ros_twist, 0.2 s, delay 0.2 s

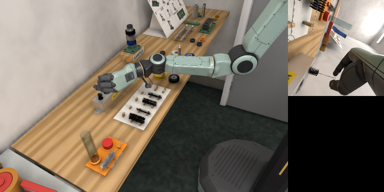R 601 521 134, 86 47 -20, -44 88 19, 5, tips 19 39 149, 21 74 150, 8 53 89, -13 49 80. Base. Camera -47 881 684, 54 -51 -67, -73 -68 -7

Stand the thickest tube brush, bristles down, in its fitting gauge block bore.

twist: {linear: {x: -0.006, y: 0.005, z: -0.002}, angular: {x: 0.00, y: 0.00, z: 0.00}}
gripper: {position: 0.005}
thumb: {thumb_x: 0.000, thumb_y: 0.000, thumb_z: 0.000}
index: {index_x: 0.000, index_y: 0.000, index_z: 0.000}
middle: {middle_x: 0.000, middle_y: 0.000, middle_z: 0.000}
ring: {ring_x: 0.000, ring_y: 0.000, ring_z: 0.000}
cmd_vel: {linear: {x: 0.000, y: 0.000}, angular: {z: 0.00}}
